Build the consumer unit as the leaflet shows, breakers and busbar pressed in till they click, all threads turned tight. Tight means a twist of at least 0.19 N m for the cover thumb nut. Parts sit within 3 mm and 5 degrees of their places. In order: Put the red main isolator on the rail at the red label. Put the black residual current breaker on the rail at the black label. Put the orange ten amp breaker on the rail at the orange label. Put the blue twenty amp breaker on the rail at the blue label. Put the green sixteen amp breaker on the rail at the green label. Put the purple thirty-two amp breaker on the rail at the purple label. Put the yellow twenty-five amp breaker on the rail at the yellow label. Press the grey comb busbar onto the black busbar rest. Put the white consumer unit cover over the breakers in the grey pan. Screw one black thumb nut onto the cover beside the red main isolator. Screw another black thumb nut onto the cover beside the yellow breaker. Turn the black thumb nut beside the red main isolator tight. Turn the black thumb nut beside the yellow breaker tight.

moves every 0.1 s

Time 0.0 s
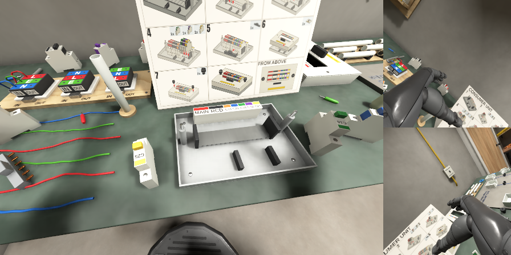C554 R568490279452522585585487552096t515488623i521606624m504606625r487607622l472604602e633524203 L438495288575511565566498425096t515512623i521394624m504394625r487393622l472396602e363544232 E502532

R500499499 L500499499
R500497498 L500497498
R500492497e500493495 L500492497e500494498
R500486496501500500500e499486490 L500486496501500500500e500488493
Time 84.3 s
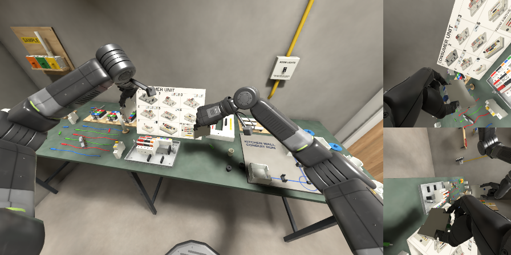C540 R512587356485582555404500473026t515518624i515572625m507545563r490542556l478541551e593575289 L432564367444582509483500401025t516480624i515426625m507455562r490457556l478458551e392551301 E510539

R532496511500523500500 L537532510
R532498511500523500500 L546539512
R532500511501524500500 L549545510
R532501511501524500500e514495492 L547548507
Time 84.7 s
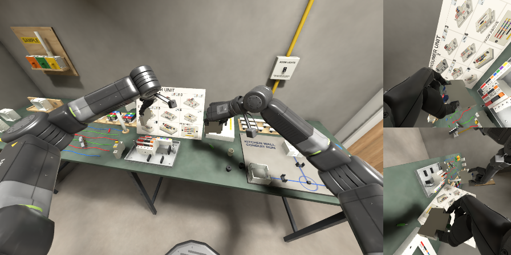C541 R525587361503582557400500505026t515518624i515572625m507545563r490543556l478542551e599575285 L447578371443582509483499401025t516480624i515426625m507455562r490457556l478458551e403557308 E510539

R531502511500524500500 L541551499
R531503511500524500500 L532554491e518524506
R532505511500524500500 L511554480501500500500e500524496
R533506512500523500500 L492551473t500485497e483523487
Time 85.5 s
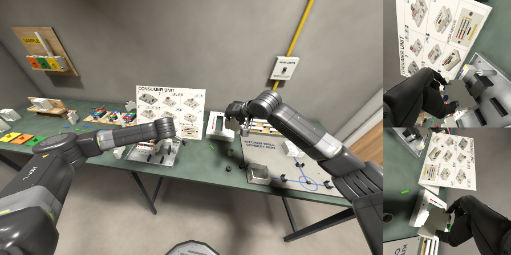C540 R553593372537582544423500564026t515518624i515572625m507545563r490543556l478542551e604575281 L455615363443582510483500401025t516480624i515426625m507455562r490457556l478458551e404574306 E510539

R546513518500523500500 L498512499
R545513517501522500500 L499503498
R537510514501518499500
R527508510501512499500
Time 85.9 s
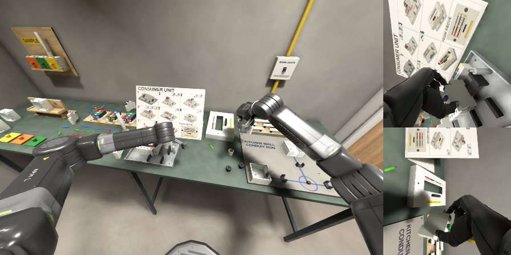C541 R570598378547582531445500584026t515518624i515572625m507545563r490543556l478542551e604576281 L454619362443582510483500401025t516480624i515426625m507455562r490457556l478458551e403575305 E510539

R514503505500506500500
R505501501500502500500
hold
hold
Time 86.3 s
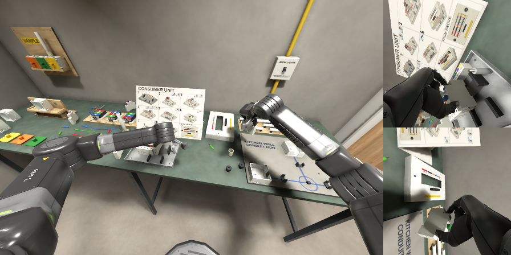C541 R574600379549582529450500586026t515518624i515572625m507545563r490543556l478542551e603576281 L454619362443582510483500401025t516480624i515426625m507455562r490457556l478458551e403575305 E510539

R500498499 L499499500
L497499501500501499500
L495499502
L495498501
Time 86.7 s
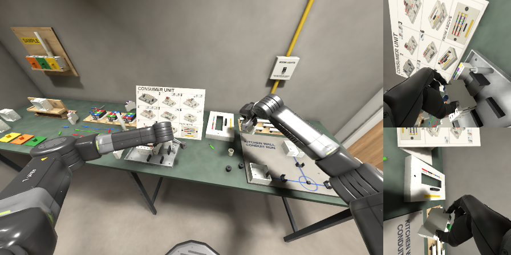C541 R574599380549582529450500586026t515518624i515572625m507545563r490543556l478542551e603576281 L453619363444582510483500402025t516480624i515426625m507455562r490457556l478458551e402575305 E510539

L496500500500500499500
L497502500t499485497
Rt502516497 L498504499
L499504499
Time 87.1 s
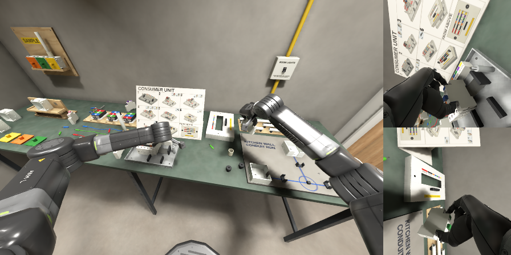C540 R574599380549582529450500586026t515518624i515572625m507545563r490543556l478542551e603576281 L452620363445583510483500402025t515480624i515426625m507455562r490457556l478458551e401575304 E510539

L499504498
L499505499
L499505499
L500505499
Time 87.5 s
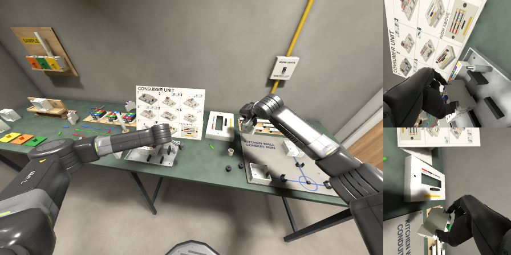C540 R574599380549582529450500586026t516518624i515572625m507545563r490543556l478542551e603576281 L452622363445583510483500402025t515480624i515426625m507455562r490457556l478458551e401576304 E510539

L500505499
L499505498
L499507498
L499508498
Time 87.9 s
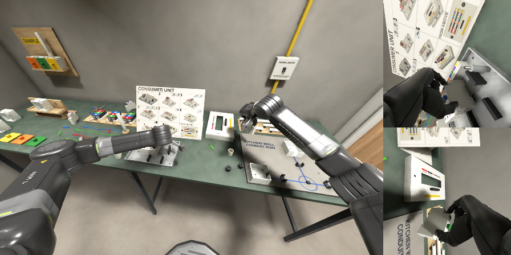C540 R574599380549582529450500586026t516518624i515572625m507545563r490543556l478542551e603576281 L452624364445583510483501401025t513480624i514426625m507455562r490457556l478458551e401577304 E510539

L498510498
L498512497t504485498
L497513497
L497514496
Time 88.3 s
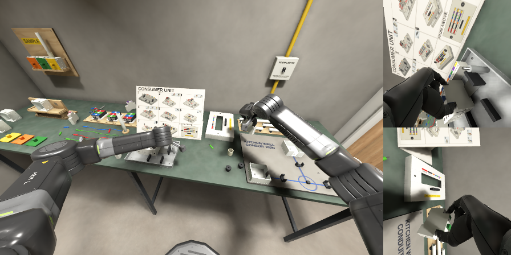C540 R574600380549582529450500586026t516518624i515572625m507545563r490543556l478542551e603576282 L452625364445583511483502401025t511480624i514426625m507455562r490457556l478458551e401578304 E510539

L497516496
L497518496
L496520496
L496522496
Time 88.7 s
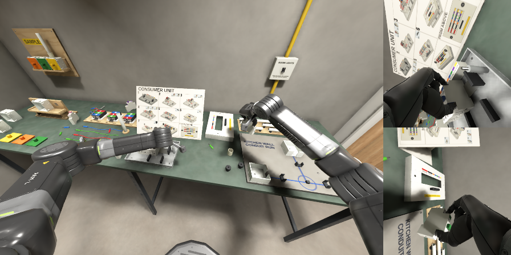C540 R574599380549582529450500586026t516518624i515572625m507545563r490543556l478542551e603576283 L452625364445582512483503401025t510480624i514425625m507455562r490457556l478458551e401578305 E510539

L499501502500500500500
hold
hold
L499502500t504484497i502512498
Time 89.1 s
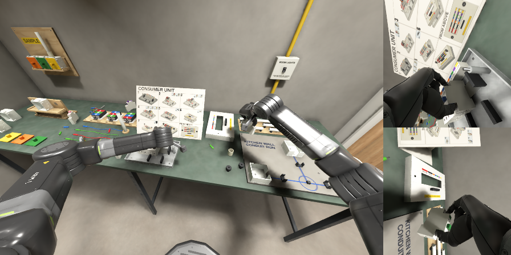C540 R574599380549582529450500586026t516518624i515572625m507545563r490543556l478542551e603576281 L452624364444582512484503401026t511482624i515428625m507455562r490457556l478458551e402578304 E510539

hold
hold
L499501499
L499499499
hold
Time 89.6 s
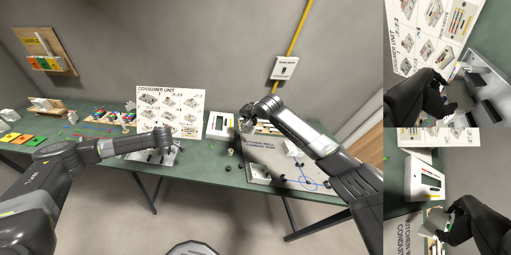C540 R574599380549582529450500586026t516518624i515572625m507545563r490543556l478542551e603576282 L452624364444582512484503401026t512482624i515427625m507455562r490457556l478458551e402578304 E510539

hold
Rt500516497
hold
Lt502483497
Lt501491499i501506499
L500502499t500501500i500501500
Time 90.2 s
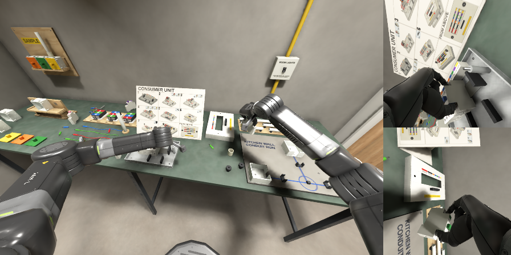C540 R574599380549582529450500586026t516518624i515572625m507545563r490543556l478542551e603576281 L452624364444582512483503401026t512482624i516427625m507455562r490457556l478458551e402578304 E510539

Li500499500
Lt500501500i500499500
L499502498t501502500i500498500
L499501498t501503500i500497500
L499498498t502509500i500489500m500501504r500501502l500501503
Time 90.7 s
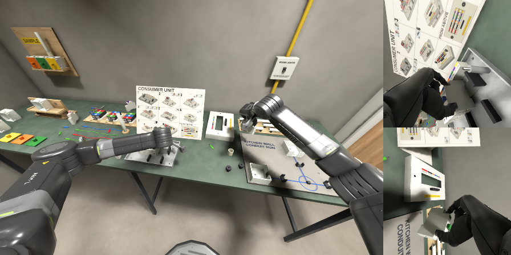C540 R574599380549582529450500586026t516518624i515572625m507545563r490543556l478542551e603576281 L452624364444582512483503401030t511485624i515424625m507455563r490457556l478458551e401578303 E510539

L499493498t503516500i500482500m500502507r500502506
L499484499500500499500t504523499i500479499m500501508r500500505l501502506
L500473499t502518499i500483499m500500506r500501503l500501503
L495463502500499494500t501509500i500491500m500500505r500500502l500500503
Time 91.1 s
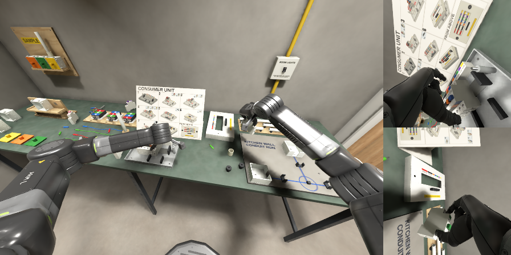C541 R574599380549582529450500586026t516518624i515572625m507545563r490543556l478542551e604576281 L452618363446583512483503401066t515508623i515399625m507457572r490459562l478460556e401576303 E510539

L487457505501499486500t500501501r500500502l500500502
L476458510501498480500r500500502e468479481
L469463513501497478500r500500502
L466470514500496478500i500501500l501500501
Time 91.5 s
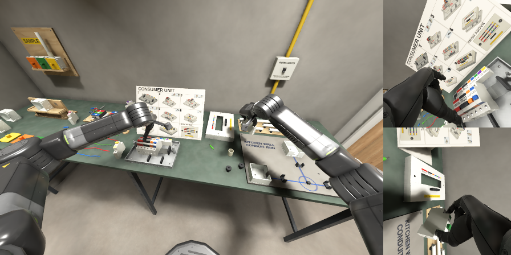C540 R574599380549582529450500586026t516518624i515572625m507545563r490543556l478542551e604576281 L445605367465593512487507401065t515508624i515398625m507457574r490459564l478460558e390569298 E510539

L465475515499496477500r500500502
L464476517498496477500r500501501
L463477517496496478500r500501501l500501501
L461478518495496479500
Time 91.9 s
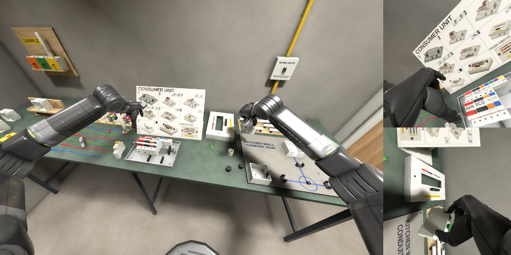C540 R574600380549582529450500586026t516518624i515572625m507545563r490543556l478542551e604576281 L432596374494600507495507400065t515508624i515399625m507457574r490460566l479461559e381565289 E510539

L460479518495496480500
L465481516495497482500
L472485513496498486500
L483490508498499491500
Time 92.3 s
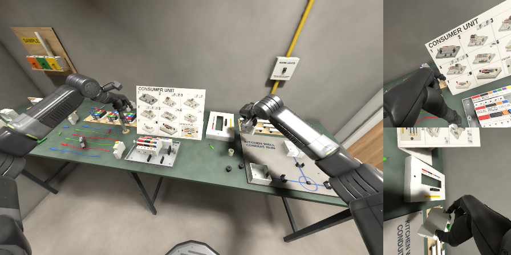C540 R574600380549582529450500586026t516518624i515572625m507545563r490543556l478542551e604576281 L418589381520598500500500400065t515508624i515399625m507457574r490460566l478461560e379563286 E510539

L493495503
hold
hold
hold
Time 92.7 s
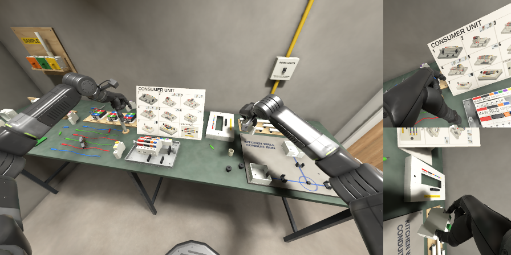C540 R574600380549582529450500586026t516518624i515572625m507545563r490543556l478542551e604576281 L417588381521598500501500400065t515508624i515399625m507457574r490460566l478461560e379563286 E510539

hold
hold
L501500499
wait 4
B500503499
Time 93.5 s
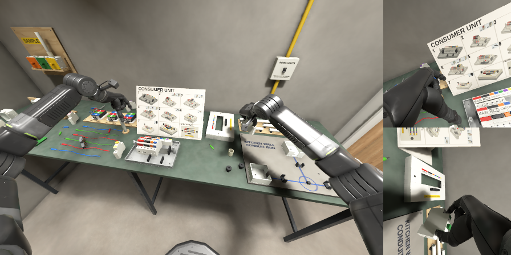C540 R574600380549582529450500586026t516518624i515572625m507545563r490543556l478542551e604576281 L417588381521598500501500400065t515508624i515399625m507457574r490460566l478461560e379564286 E510539

B499507496
B498513492
B496519489
B495525487
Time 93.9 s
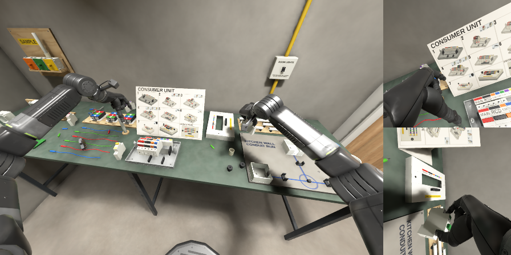C540 R574600380549582529450500586026t516518624i515572625m507545563r490543556l478542551e603576281 L417588381521598500501500400065t515508624i515399625m507457574r490460566l478461560e378563286 E510539

B495529485
B495534481
B494539478
L501499500 B493544476
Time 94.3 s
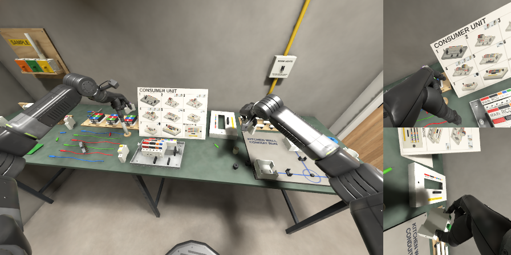C540 R574600380549582529450500586026t516518624i515572625m507545563r490543556l478542551e603576281 L417588381521598500501500400065t515508624i515399625m507457574r490460566l478461560e379564286 E510539

Rt499516497 B493547474
B492551472
R500499499 B491555470
B491558468
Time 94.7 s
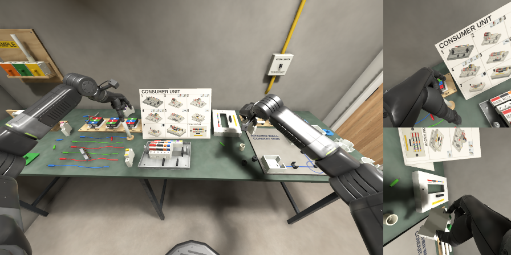C540 R574600380549582529450500586026t514518624i515572625m507545563r490543556l478542551e603576281 L417588381521598500501500400065t515508624i515399625m507457574r490460566l478461560e379564286 E510539

B491561467
B491564465
B490566464
B490567463
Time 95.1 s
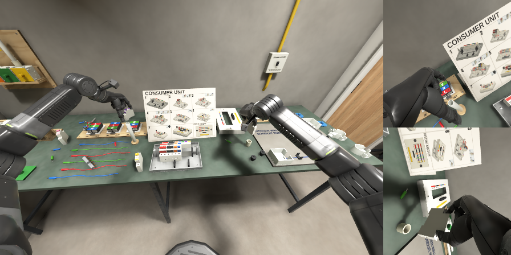C540 R574600380549582529450500586026t514518624i515572625m507545563r490543556l478542551e600576280 L417588382521598500501500400065t515508624i515399625m507457574r490460566l478461560e376564288 E510539

Rt502515498 B490568463
B491568462
B490568462
Rt501517497 B490568462
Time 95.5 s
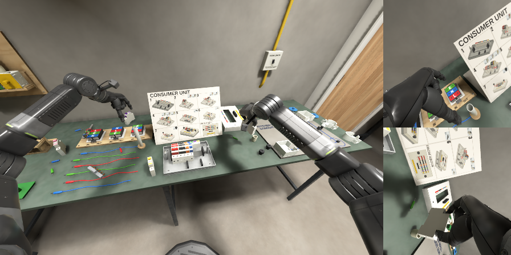C540 R574600380549582529450500586026t515517625i515572625m507545563r490543556l478542551e604576281 L417588382521598500501500400065t515508624i515399625m507457574r490460566l478461560e380564287 E510539

B490568463
B491567464
B491564465
B491562466
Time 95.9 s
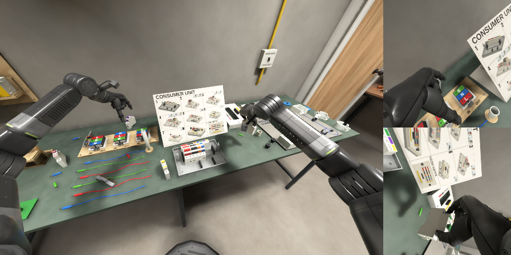C540 R574600380550582529450500586026t515517624i515572625m507545563r490543556l478542551e604576281 L417588382521598500501500400065t515508624i515399625m507457574r490460566l478461560e380564287 E510539

B491560467
B491558468
B492553471
B492549473
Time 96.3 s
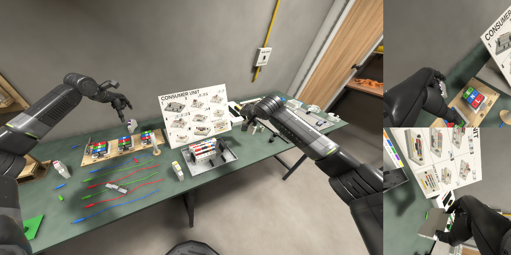C540 R574600380550582529450500586026t515517624i515572625m507545563r490543556l478542551e604576281 L417588381521598500501500400065t515508624i515399625m507457574r490460566l478461560e380564287 E510539

B493545475
B493542477
B494537479
B495532482
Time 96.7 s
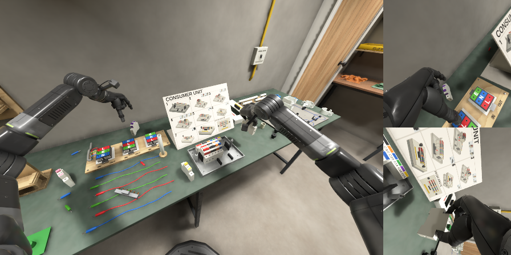C540 R575600380549582529450500586026t515517624i515572625m507545563r490543556l478542551e604576281 L418588381521598500500500400065t515508624i515399625m507457574r490460566l478461560e380564287 E510539

B496527485
B496522488
B497516491
B498510494
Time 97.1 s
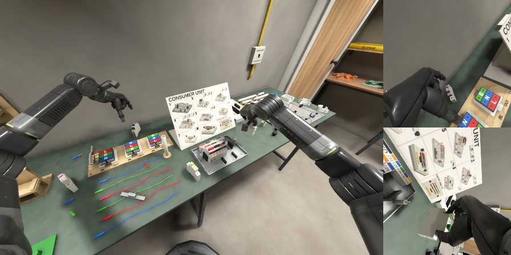C540 R575600380550582529450500586026t515517624i515572625m507545563r490543556l478542551e605576281 L418588381521598500500500400065t515508624i515399625m507457574r490460566l478461560e380564286 E510539

B499505498
hold
hold
hold
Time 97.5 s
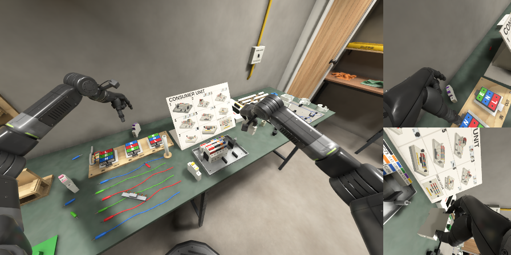C540 R575600380549582529450500586026t515517624i515572625m507545563r490543556l478542551e604577281 L418588381521598500500500400065t515508624i515399625m507457574r490460566l478461560e380563287 E510539

hold
R484497492
R468496485
R450496477500501500500
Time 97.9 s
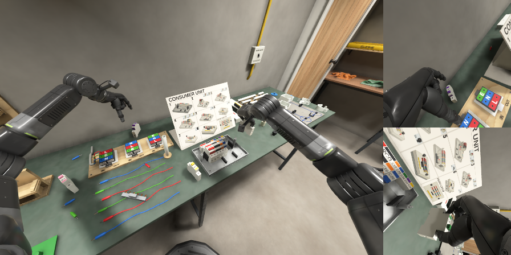C540 R568599377549582529450500586026t515517624i515572625m507545563r490543556l478542551e602577282 L417588381521598500501500400065t515508624i515399625m507457574r490460566l478461560e379564286 E510539

R444501473
R446520474500501500500
R458539479500501500500
R473545485500501500500
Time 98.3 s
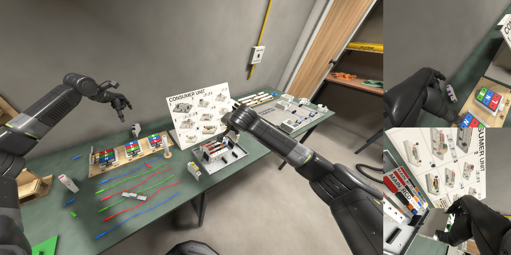C540 R549606368550582528451500587026t515517624i515572625m507545563r490543556l478542551e595583284 L417588381521598500501500400065t515508624i515399625m507457574r490460566l478461560e380564287 E510539

R483540489e490519497
R490531493
R494524495
R497513497
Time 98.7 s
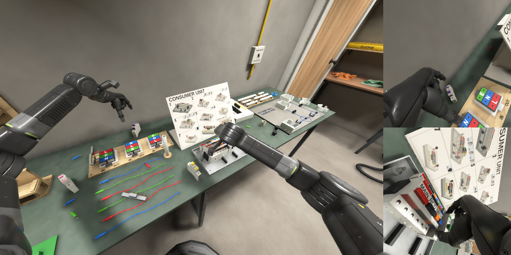C540 R543619365550582528451500587026t515517624i515572625m507545563r490543556l478542551e592590283 L417588381521598500501500400065t515508624i515399625m507457574r490460566l478461560e380563286 E510539

hold
hold
R501499499
hold
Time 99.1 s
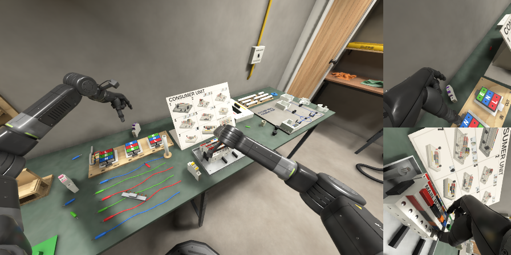C540 R543622365550582528451500587026t515517624i515572625m507545563r490543556l478542551e592591282 L417588381521598500501500400065t515508624i515399625m507457574r490460566l478461560e380563287 E510539

hold
hold
R502498499
hold
hold
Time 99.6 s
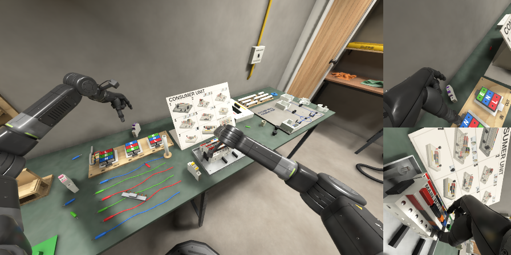C540 R543622365550582528451500587026t515517624i515572625m507545563r490543556l478542551e592591282 L417588381521598500501500400065t515508624i515399625m507457574r490460566l478461560e380563286 E510539

hold
R501499499
R500501498
R500502498
R500503498
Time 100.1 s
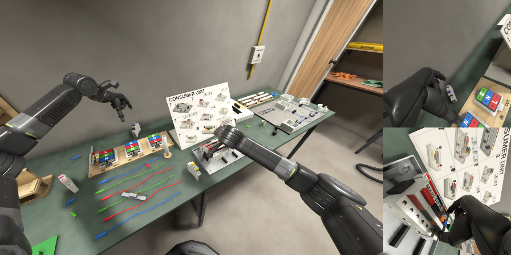C540 R543622365550582528451500587026t515517624i515572625m507545563r490543556l478542551e592591282 L417588381521598500501500400065t515508624i515399625m507457574r490460566l478461560e380563286 E510539

R500503499t502517497
R500504499
R501505499
R501506498
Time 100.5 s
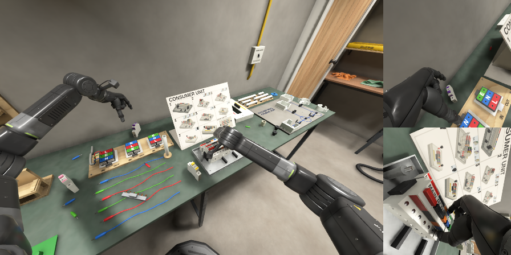C540 R543623365550582528451499587026t515517624i515572625m507545563r490543556l478542551e592592282 L417588381521598500501500400065t515508624i515399625m507457574r490460566l478461560e380564287 E510539

R501508498500500500500
R502510498
R502511498
R503513497t504516497
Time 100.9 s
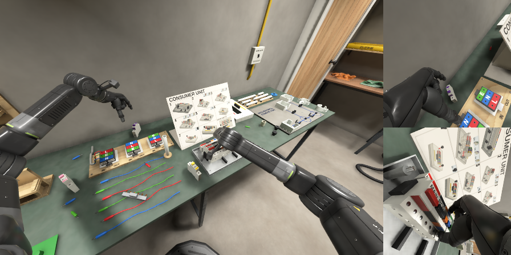C540 R543624366550581529452498587026t513517624i514572625m507545563r490543556l478542551e592592282 L417588382521598500501500400065t515508624i515399625m507457574r490460566l478461560e380564287 E510539

R503515497
R503517497t503516497
R504519497
R504521497
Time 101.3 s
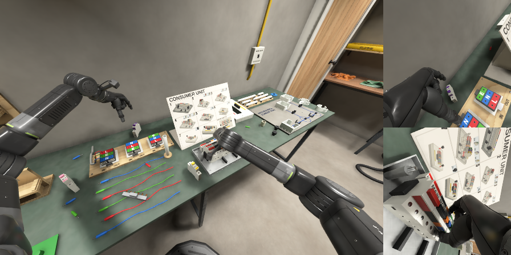C540 R543624366550581530452497587026t512518624i514572625m507545563r490543556l478542551e592593282 L417588382521598500501500400065t515508624i515399625m507457574r490460566l478461560e380564288 E510539

R504523496
R504525497
R501501502500500500500
hold
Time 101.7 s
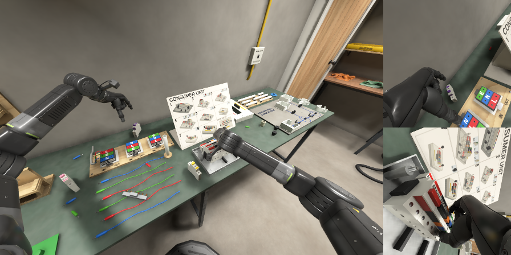C540 R543624366551580531452496588026t511519623i514573625m507545563r490543556l478542551e592594282 L417588382521598500501500400065t515508624i515399625m507457574r490460566l478461560e380564288 E510539

hold
Rt502517498i502485497
hold
hold
